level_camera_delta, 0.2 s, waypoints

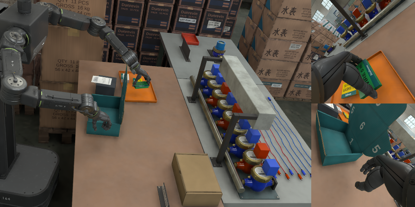R -75 1085 1354, 0 100 1, 77 0 64, 30, tips 12 18 104, 17 60 105, 4 61 105, -10 61 103, -24 63 92. L 114 1128 1869, 1 100 0, -93 1 -37, 81, tips 13 10 103, 17 -86 105, 4 -84 105, -10 -84 102, -24 -80 90. Base. Camera 2053, 10 55 83, 98 -18 0

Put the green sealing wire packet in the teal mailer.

R500500500t500499500i500501501m500500500r500500500l500500500 L478470470500524500487t499486503i500506502m500504500r500502500l500499500 B500500500
